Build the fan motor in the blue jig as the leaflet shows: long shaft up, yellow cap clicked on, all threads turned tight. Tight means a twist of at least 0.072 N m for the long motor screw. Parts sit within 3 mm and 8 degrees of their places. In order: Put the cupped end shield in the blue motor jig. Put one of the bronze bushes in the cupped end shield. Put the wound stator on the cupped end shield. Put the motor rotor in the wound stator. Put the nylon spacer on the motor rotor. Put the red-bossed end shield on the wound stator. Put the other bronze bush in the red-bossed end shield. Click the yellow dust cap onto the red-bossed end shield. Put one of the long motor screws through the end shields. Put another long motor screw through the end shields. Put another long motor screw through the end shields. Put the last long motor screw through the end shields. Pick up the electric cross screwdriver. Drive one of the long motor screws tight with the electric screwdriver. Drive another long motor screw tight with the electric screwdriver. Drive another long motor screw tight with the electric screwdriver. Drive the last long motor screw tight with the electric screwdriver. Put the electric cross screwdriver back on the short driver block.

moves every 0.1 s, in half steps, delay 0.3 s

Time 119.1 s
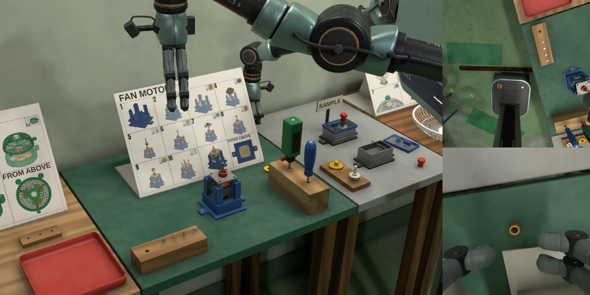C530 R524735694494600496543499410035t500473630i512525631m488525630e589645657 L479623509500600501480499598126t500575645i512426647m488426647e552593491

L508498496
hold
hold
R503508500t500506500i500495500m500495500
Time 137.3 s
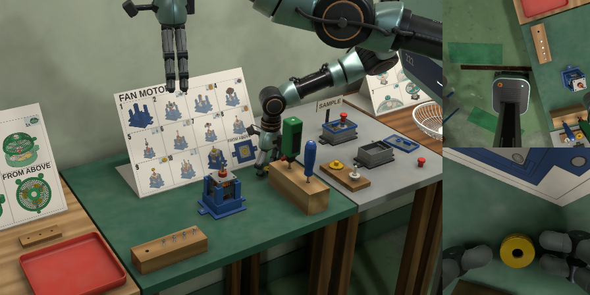C530 R539746639500600500557500582040t500471630i512527631m488528631e610653643 L479611509499600501480499598126t500575645i512426647m488426647e553579491

Rt500503500i500495500m500495500
Ri500495500m500495500
Rt500502500i500495500m500495500
Rt500503500i500495500m500495500
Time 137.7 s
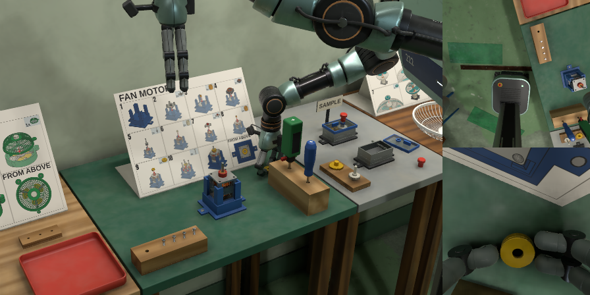C530 R539746639500600500557500582029t500477630i512522630m488522631e610653643 L479611509499600501480499598126t500575645i512426647m488426647e553579491

Rt500504500i500495500m500495500
Rt500500499i500499500m500499499
Rt500504497i500497498m500496497
Rt500508495i500494496m500493496
Rt500509495i500493496
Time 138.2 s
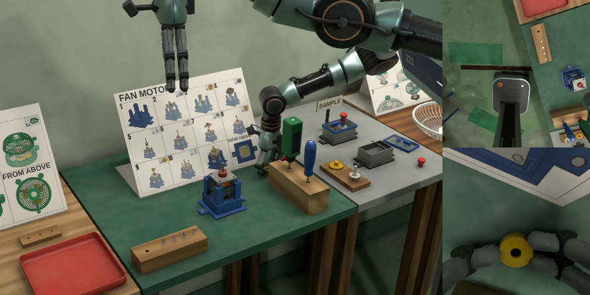C530 R539746640500600500557500582022t500478631i512517631m488518632e610652644 L479611509499600501480499598126t500575645i512426647m488426647e553579491

R501496498t500510495i500492496m500491496
R503486500
R503476500
R503466500
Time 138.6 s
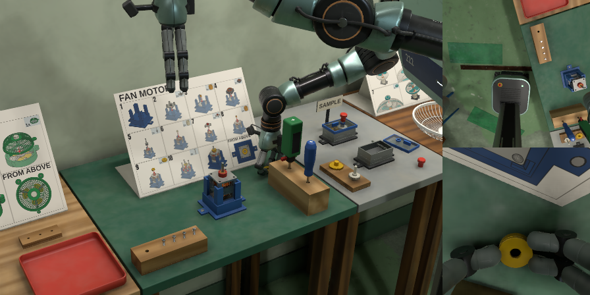C530 R539746640500600500557500582022t500479629i512517630m488518631e610653643 L479611509499600501480499598126t500575645i512426647m488426647e553579491

R503464497
R501468498
R503476500
R504486498
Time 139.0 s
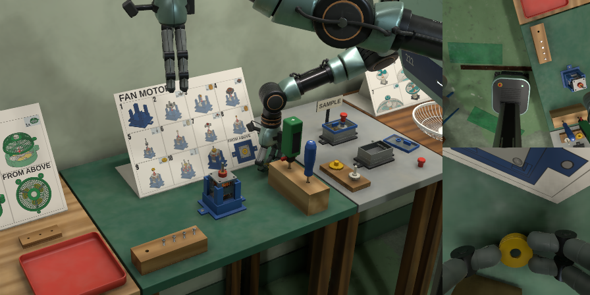C530 R539741640500600500557500582022t500479629i512517630m488518631e611649648 L479611509499600501480499598126t500575645i512426647m488426647e553579491

hold
hold
hold
R488488492500500503500
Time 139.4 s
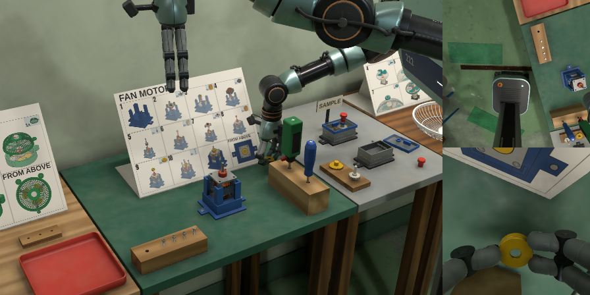C530 R539738640500600500557500582022t500479629i512517630m488518631e611646650 L479611509499600501480499598126t500575645i512426647m488426647e553579491

R469478484500498506500
R451464471504494508500
R440454460505492512500
R433442449506490515500
R435436440506488515500
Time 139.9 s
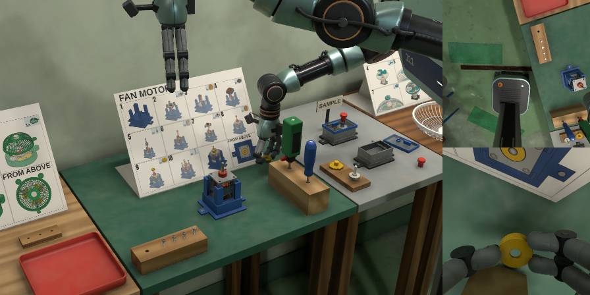C530 R534735638498600500556501583022t500479629i512517630m488518631e608648648 L479611509499600501480499598126t500575645i512426647m488426647e553579491

R443428431507484514500
R456428426507482511500
R467432415503480505500
R477438407501478498500
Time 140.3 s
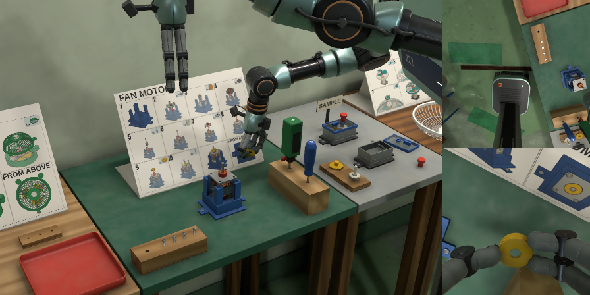C530 R519721625487599504547503588022t500479629i512517630m488518631e603653643 L479611509499600501480499598126t500575645i512426647m488426647e553579491

R482450401500480487500
R480462399498480480500
R478480411495484478500
R480498434496490481500
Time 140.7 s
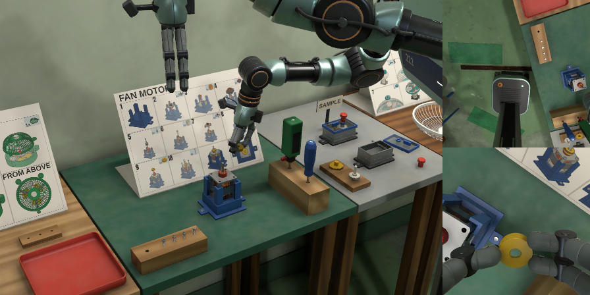C530 R513710609485599504535501594022t500479629i512517630m488518631e596663627 L479611509499600500480499598126t500575645i512426647m488426647e553579491

R488510461498494487500
R496514483498498493500
R503510497
R503502500500500500500
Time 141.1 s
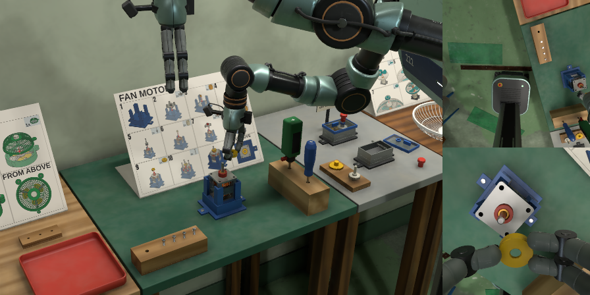C530 R508707592500600500526500597022t500479629i512517630m488518631e584667608 L478611509499600501480499598126t500575645i512426647m488426647e553579491

hold
hold
R487498502
R475500505
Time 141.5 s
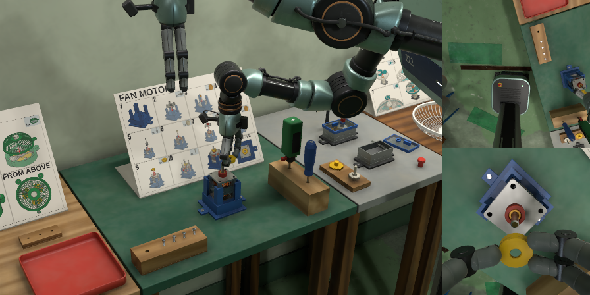C530 R508709592502600500525500597022t500479629i512517630m488518631e584667607 L479610509499600500480499598126t500575645i512426647m488426647e553579491

R476504506
R489510504502500501500
R496510502t500509497i500491496
R501510498
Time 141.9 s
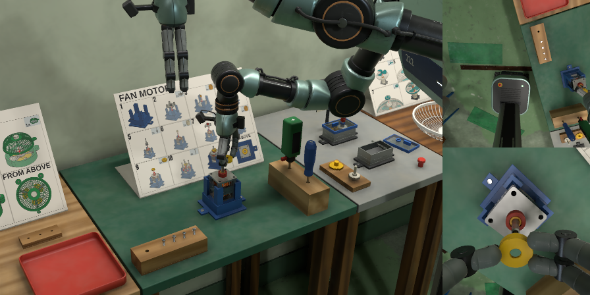C530 R504710592502600500525500597022t500479629i512517630m488518631e580666607 L479611509499600501480499598126t500575645i512426647m488426647e553579491

hold
R504502498
hold
hold
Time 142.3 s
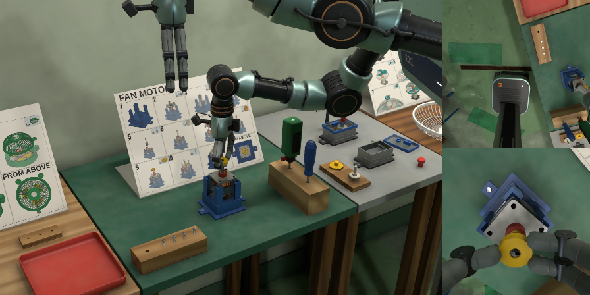C530 R503712593501600501525499597021t500478630i512517630m488517631e580666606 L479610509499600501480499598126t500575645i512426647m488426647e553579491

R501510498
R503524497
R504532498
R504532498
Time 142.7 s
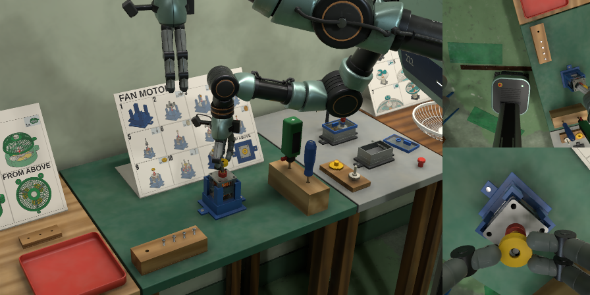C530 R503713593501600501525499597021t500478630i512517631m488517631e580666606 L479611509499600501480499598126t500575645i512426647m488426647e553579491

R501528498
R503522497
R503512500
hold
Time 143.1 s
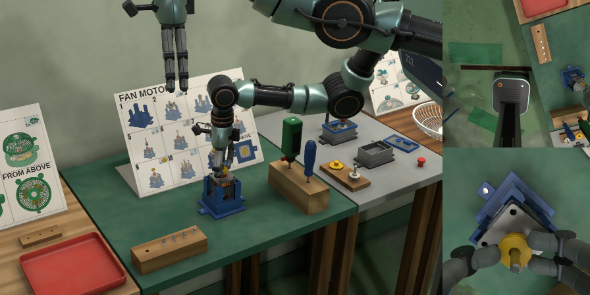C530 R503720593501600501525499597021t500478630i512517630m488517631e581667605 L479610509499600501480499598126t500575645i512426647m488426647e553579491

hold
hold
R503504500
R503500500
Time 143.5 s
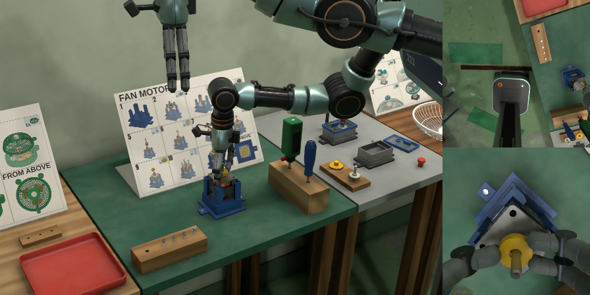C530 R503720593501600501525499597022t500479629i512517630m488518631e581667605 L479611509499600501480499598126t500575645i512426647m488426647e553579491

R503496500
R503492500
hold
hold
R504494498
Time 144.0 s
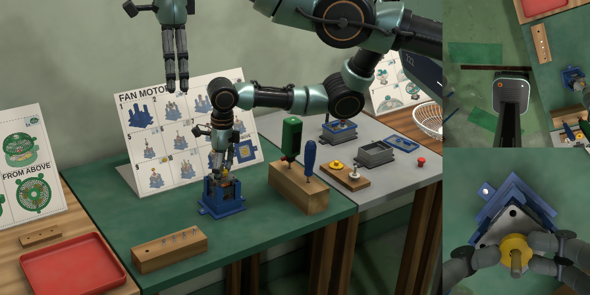C530 R503720593501600500525499597021t500479630i512517630m488517631e581667605 L479611509499600501480499598126t500575645i512426647m488426647e553579491

hold
hold
hold
R501502498t500507497i500494497m500493497
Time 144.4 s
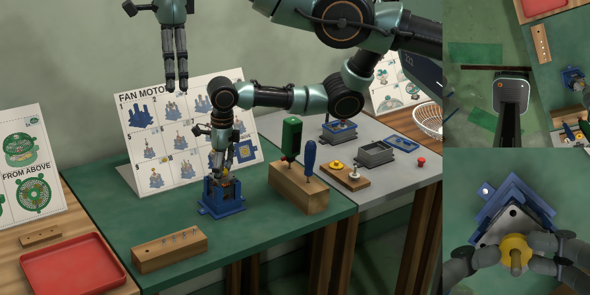C530 R503719593501600501525499597021t500479630i512517631m488517631e581667605 L479610509499600501480499598126t500575645i512426647m488426647e553579491

R503506500t500502499i500498499m500498499
Rt500499500i500501500m500501500
Rt500497500i500502500m500502500
R503500500t500496500i500504500m500504500
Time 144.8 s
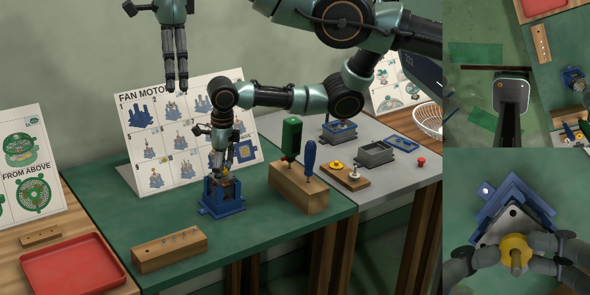C530 R503720593501600501525499597021t500479630i512517631m488517631e581667605 L479611509499600501480499598126t500575645i512426647m488426647e553579491

R501496498t500495501i500506500m500506500
R503490497t500494501i500508500m500508500
R504484498t500497500
R504476498t500499499
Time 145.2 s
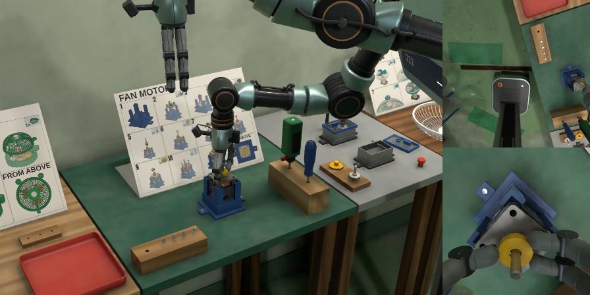C530 R503720593501600501525499597027t500475630i512520631m488520631e581667605 L479611509499600501480499598126t500575645i512426647m488426647e553579491

R501466498m500501499
R501454498
R501448498499500502500
R496456499499500507500
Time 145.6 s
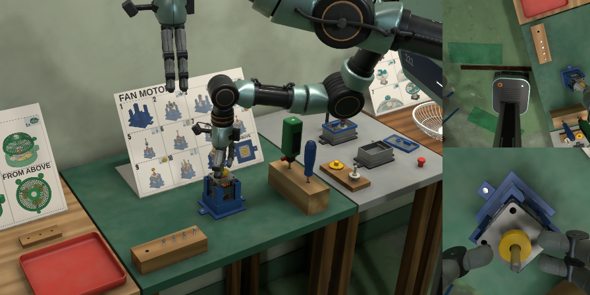C530 R503717593501600501525499597038t500472630i512527631m488527631e581667605 L479610509499600501480499598126t500575645i512426647m488426647e553579491

R490470499500498513500
R477478499502496520500
R464482499501494527500
R450492497501494530500
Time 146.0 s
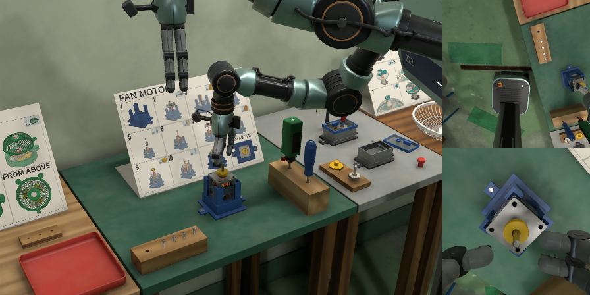C530 R502708593496600500525501597038t500472629i512527631m488527630e581666608 L478611509499600501480499598126t500575645i512426647m488426647e553579491

R444500498501496527500
R453504497502498520500
R464504499501498514500
R483502499501498508500
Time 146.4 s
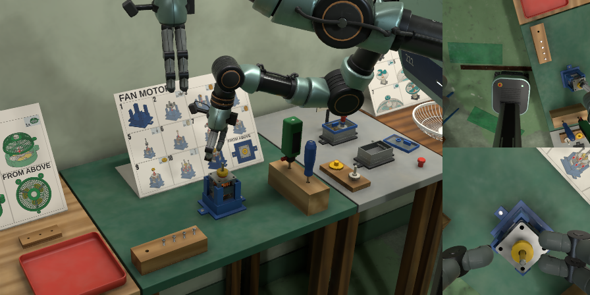C530 R493706593480598501521504598038t500472629i512527631m488527630e581666607 L479610509499600501480499598126t500575645i512426647m488426647e553579491

hold
hold
hold
hold
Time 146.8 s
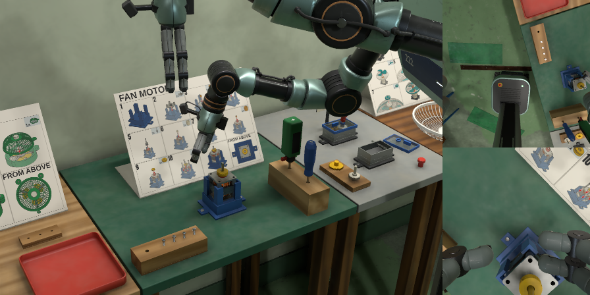C530 R486707593472596501519505598038t500472629i512527631m488527630e580666607 L478611509499600501480499598126t500575645i512426647m488426647e553579491

B504507499
B511519498
B518533497
B524543496
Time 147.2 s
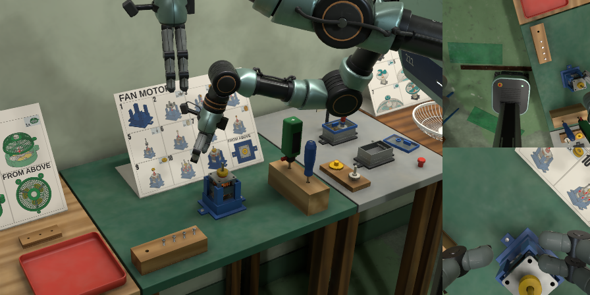C530 R486707593471596501519505598038t500472629i512527631m488527630e580666606 L479610509499600500480500598126t500575645i512426647m488426647e552579490

B528550495
B530554495
B533552492
B534547490
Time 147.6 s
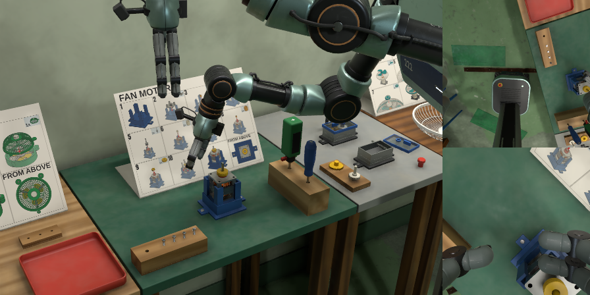C530 R482707579471596501520505598038t500472629i512527631m488527630e575666587 L473611495499600500481500598126t500575645i512426647m488426647e547579473

B528539497
B517527502
L416518518500500497500 B507512501
L429452563503502515500
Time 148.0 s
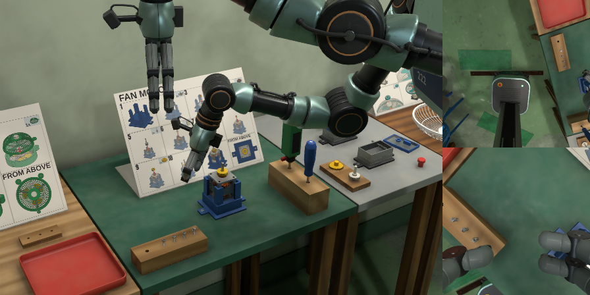C530 R479703557469595502522505598038t500472629i512527631m488527630e565665565 L475608472497600501483498599126t500575645i512426647m488426647e538575452

R517504538 L470460566498500509500e512466510
L493496530495498496500e505486504
L480528486498498490500e504488501
Le505480504
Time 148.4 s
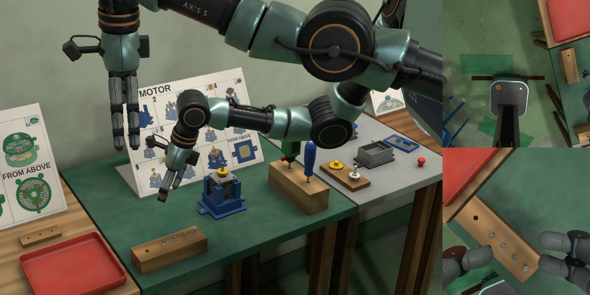C530 R472707555472596501522505597038t500472629i512527631m488527630e563665563 L463606471492600503483496598126t500575645i512426647m488426647e538570449

hold
L447490507502502501500e521436512
L459482533499502502500e521444515
Le514462512
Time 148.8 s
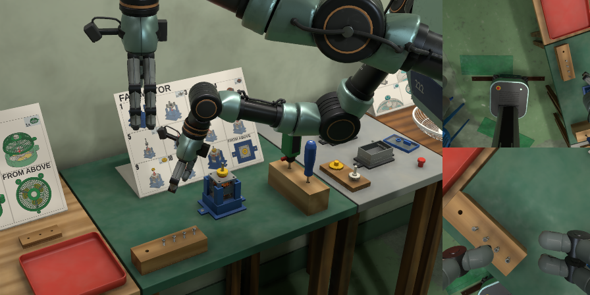C530 R474705553471596502522505598038t500472629i512527631m488527630e563665562 L467611468496600502482498598126t500575645i512426647m488426647e537575449

L464490527e508482506
L462492507498498496500e507474504 B500500501
R489506488 Le513454506
R496508492500500497500 L453496502501500498500e502500507 B500500500
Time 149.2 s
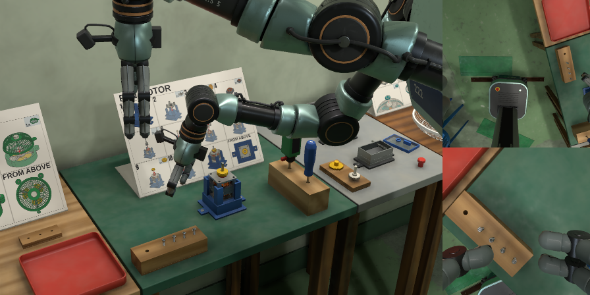C530 R475706555471596502522505597038t500472629i512527631m488527630e564665563 L467610470495600502483497598126t500575645i512426647m488426647e537574450

R508514496501500493500 L442462519505502512500e509466511
R519524496500502487500 L468502520497500495500e505498510
R530534486499502483500 L457472526499500504500e514470509
R532548477498502477500 L461510515500500494500e503502505
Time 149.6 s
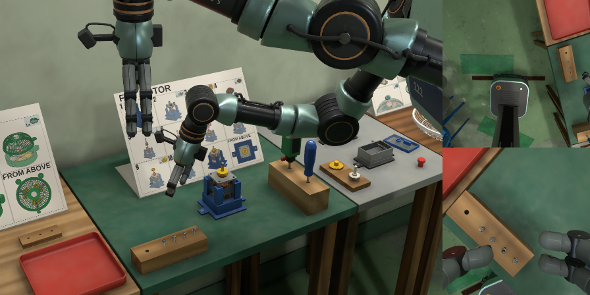C530 R475706553472596502522504598038t500472629i512527631m488527630e564665562 L466611468495600503482497598126t500575645i512426647m488426647e538572450

R531556469498502472500 L442458513502502510500e515464504
R527558471498502472500 L462518502499500492500e498504506
R519556477498502477500 L454484508502500501500e508472506
R512552489500502484500 L469528508499498489500e496512507
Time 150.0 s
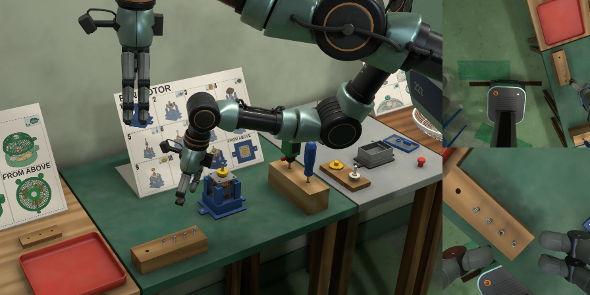C530 R483713550485599501523502597038t500472629i512527631m488527630e563666557 L467610471495600502482497598126t500575645i512426647m488426647e538572450

R500538500501500493500 L452466520500500506500e515466507
R497530503 L471518512496498489500e502504507
L456480515500500503500e506470508
R494510500 L468532507498500487500e502512507
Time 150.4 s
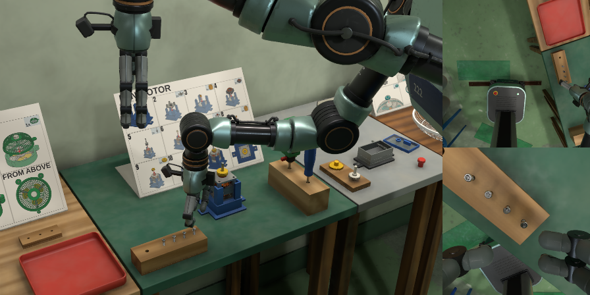C530 R487723545500600501524499597038t500472629i512527631m488527630e561665553 L467611469495600503482496598126t500575645i512426647m488426647e538572450

L449472514500502506500e513468506
L467522508498500490500e501506508
L450472515500500506500e515468507
L467520511498498490500e503506505
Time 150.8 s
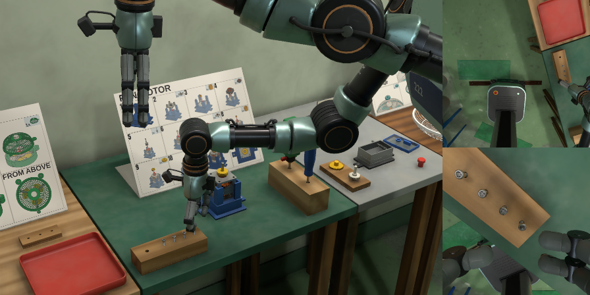C530 R488725545500600501524499597038t500472629i512527631m488527630e561665553 L468612470496600502482498598126t500575646i512426647m488426647e538572450

L450466515502500507500e508464506
L469526508498500487500e503508505
L451474514502500504500e510468506
L467526508499500489500e502508507
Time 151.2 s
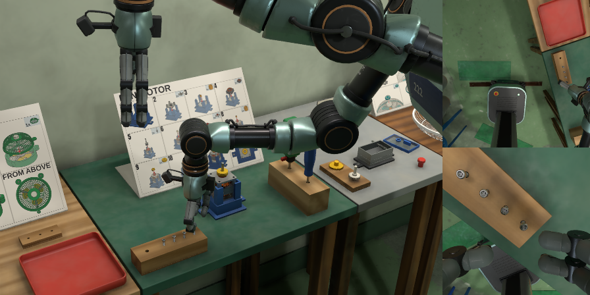C530 R488725545500600501524499597038t500472629i512527631m488527630e561665553 L467611470496600502482498598126t500575646i512426647m488426647e538572450

L450470515502500507500e509468508
L467520508498500490500e501506508
L450468515500500506500e515464507
L469526508498500487500e502506507
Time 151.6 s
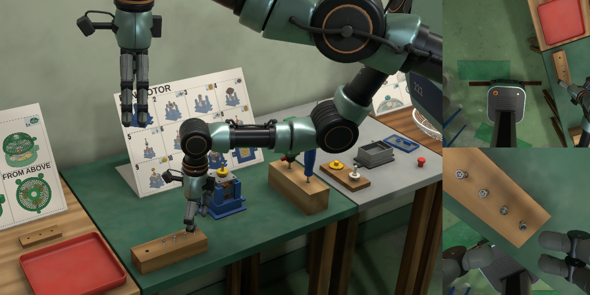C530 R488725545500600501524499597038t500472629i512527631m488527630e561665553 L466610470494600502482496598126t500575646i512426647m488426647e538573450

L450472515500500506500e512468508
L467524508498500490500e500508506
L450470515500500506500e515468507
L468522510499500489500e503506505
